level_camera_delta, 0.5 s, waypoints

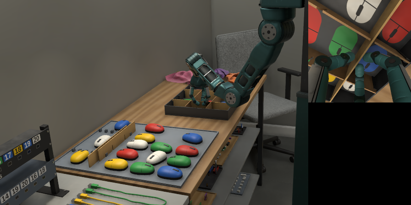R 188 651 1857, 2 100 3, -41 4 -91, 18, tips 0 -20 152, 14 8 151, -14 8 152. Base. Camera 701, -2 32 95, 100 7 0

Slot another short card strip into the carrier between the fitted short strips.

R496476497500499500507t500498500i505503502m496502501 B500500500
